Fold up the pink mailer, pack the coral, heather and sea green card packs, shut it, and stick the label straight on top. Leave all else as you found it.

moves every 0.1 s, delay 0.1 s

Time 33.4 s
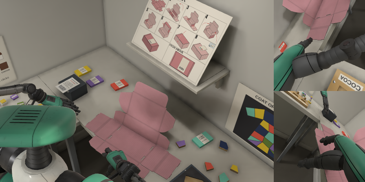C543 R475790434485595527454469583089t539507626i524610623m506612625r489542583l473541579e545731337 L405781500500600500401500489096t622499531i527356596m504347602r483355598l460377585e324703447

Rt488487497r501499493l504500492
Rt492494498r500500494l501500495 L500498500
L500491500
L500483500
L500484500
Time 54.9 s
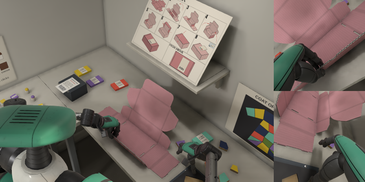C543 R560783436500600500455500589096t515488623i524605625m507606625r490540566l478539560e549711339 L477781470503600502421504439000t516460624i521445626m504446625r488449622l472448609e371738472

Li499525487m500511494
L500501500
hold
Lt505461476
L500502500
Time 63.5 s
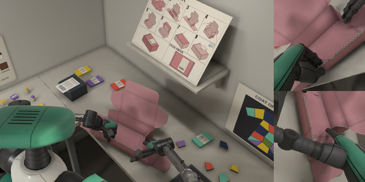C543 R521787439504599488477513597096t622501531i530644596m504653602r482646597l460623585e549703349 L473781466495600493436491423000t516460624i521448625m503449623r488451620l472449609e376740471

R475510527503515502500m502501499
R484509528501511501500m503501498
R493507522500507500500m503502498
R498505513e497501513
R501503506m500501499e499499505
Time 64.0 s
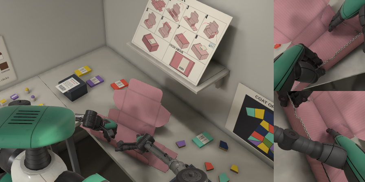C543 R509791451500600491500509600096t622501531i527644596m506654601r482646597l460623585e546706363 L473781466495600493436491423000t516460624i521448625m503449623r488451620l472449609e376740471

Rm497500499e500499501
Rm495502496
Rm493500498
Rm494499501r500501499
Rm496496505
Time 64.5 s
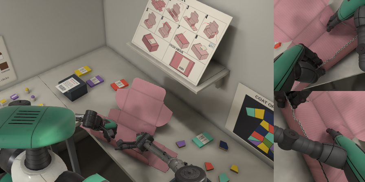C543 R509792452501600491500509600096t622501531i527644596m503655598r482646596l460623585e546706364 L473781466495600493436491423000t516460624i521448625m503449623r488451620l472449609e376740472

Rm500495507
Rm504494508
R500501498m508494507r500499500
R499499494500499501500m510498502
R498494485500495500500m509503496r500498501
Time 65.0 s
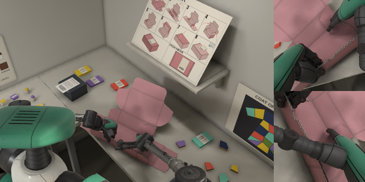C543 R509792451501600492500508600096t622501531i527644596m504649607r482646596l460623585e546706363 L473781466495600493436491423000t516460624i521448625m503449623r488451620l472449609e376740472

R498487475500490500500m503509489r500499501
R502475472499486500500m495511486
R509464475499482500500m493504495e503479465
R517465477499480500500m494498502
R523473475500480501500m497496505
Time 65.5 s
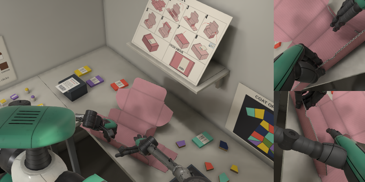C543 R509782440502600492482508598096t622501531i527644596m507658596r482645597l460623585e548701350 L473781466495600493436491423000t516460624i521448625m503449623r488451620l472449609e376740472

R526485471500480501500m499497504
R529493469500479501500
R530499469500479501500
R530501469500479501500
R526505470500479501500
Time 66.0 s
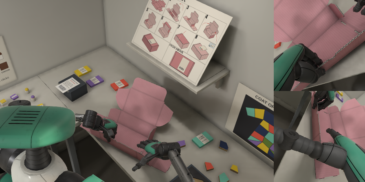C543 R521774426504600495449506586096t622501531i527644596m504653602r482645597l460623585e548703329 L473781466495600493436491423000t516460624i521448625m503449623r488451620l472449609e376740472

R522509472501479501500
R515517474500480501500
R509523477500481501500
R501529485500485501500
R495534496500490500500e504502512
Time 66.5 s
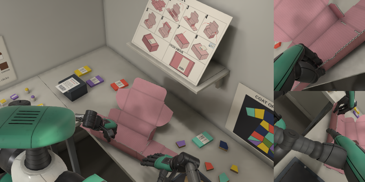C543 R530780411503600498422504562096t622501531i527644596m504653602r482645597l460623585e546707320 L473781466495600493436491423000t516460624i521448625m503449623r488451620l472449609e376740472

R494531509 Le499502500
R500523520499498499500
R507512528499500499500
R513505533500500498500
R514500536502500495500
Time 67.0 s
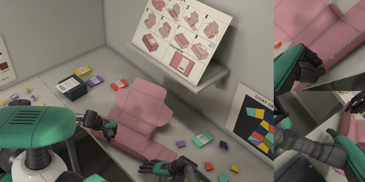C543 R530792415504600498416505555096t622501531i527644596m504653602r482645597l460623585e548707331 L473781466495600493436491423000t516460624i521448625m503449623r488451620l472449609e376740472

R510498537503500493500
R504499537505500491500r497500501
R498499538507499491500r495498503
R495501537507498493500r494499501
R493503536506497495500m499501499r498500500
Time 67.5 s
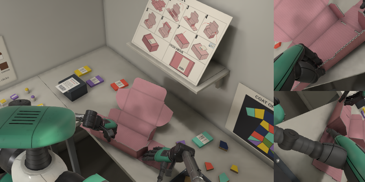C543 R534792433516599504417511554096t622501531i527644596m505653603r481644599l460623585e549707346 L473781466495600493436491423000t516460624i521448625m503449623r488451620l472449609e376740472

R489505532505496498500m498502498r502501498
R483505527504495500500m497503497r503501499e496503524
R478504517503495501500m498503497r503501499e497501517
R475503507502496501500m501500500e498499509
R478503499m502498502l500500499
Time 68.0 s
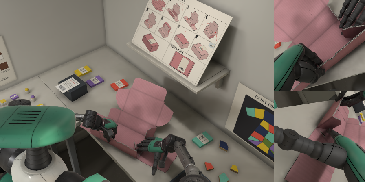C543 R527793448519597513414510549096t622501531i526643597m502655600r482645598l460623585e548708358 L473781466495600493436491423000t516460624i521448625m503449623r488451620l472449609e376740472

R486501497500499501500i501502498
R494501498i502502498
Ri503502498
R501499502i503500499
R504497504499501501500i502503496l500500501
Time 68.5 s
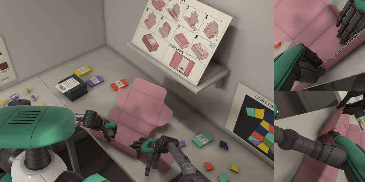C543 R520794447518597515413509548096t622501531i527645596m504653602r483645598l460623585e548708358 L473781466495600493436491423000t516460624i521448625m503449623r488451620l472449609e376740472

R509488506497503502500i501504494
R514477505495506504500i499502496
R517466498495509506500i498504494
R518461488495511507500i498504494e503484479
R517466476495514506500i500501499
